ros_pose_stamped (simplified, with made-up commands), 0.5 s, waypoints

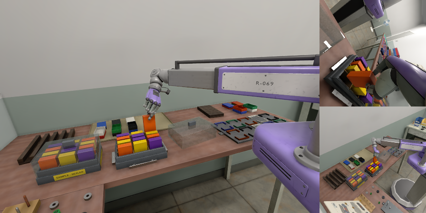R 369 564 160, -20 47 -86, -96 -28 7, 2, tips 16 30 122, 16 63 122, 7 33 70, -8 29 64, -17 31 56. Base. Camera -303 494 441, 95 2 -33, 1 -100 -5
pose: {position: {x: 0.3687, y: 0.5638, z: 0.1596}, orientation: {x: -0.767, y: 0.586, z: 0.228, w: 0.129}}
gripper: {position: 0.0023}
thumb: {thumb_x: 0.0158, thumb_y: 0.0304, thumb_z: 0.1217}
index: {index_x: 0.0160, index_y: 0.0627, index_z: 0.1223}
middle: {middle_x: 0.0069, middle_y: 0.0328, middle_z: 0.0700}
ring: {ring_x: -0.0076, ring_y: 0.0289, ring_z: 0.0640}
little: {little_x: -0.0168, little_y: 0.0312, little_z: 0.0562}
base: {forward: 0.0000, left: 0.0000, turn_left: 0.000}

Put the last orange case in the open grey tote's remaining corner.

pose: {position: {x: 0.3695, y: 0.5639, z: 0.1438}, orientation: {x: -0.765, y: 0.587, z: 0.232, w: 0.127}}
gripper: {position: 0.0000}
thumb: {thumb_x: 0.0165, thumb_y: 0.0423, thumb_z: 0.1180}
index: {index_x: 0.0171, index_y: 0.0538, index_z: 0.1204}
middle: {middle_x: 0.0069, middle_y: 0.0323, middle_z: 0.0703}
ring: {ring_x: -0.0079, ring_y: 0.0287, ring_z: 0.0631}
little: {little_x: -0.0164, little_y: 0.0312, little_z: 0.0572}
base: {forward: 0.0001, left: 0.0000, turn_left: 0.000}
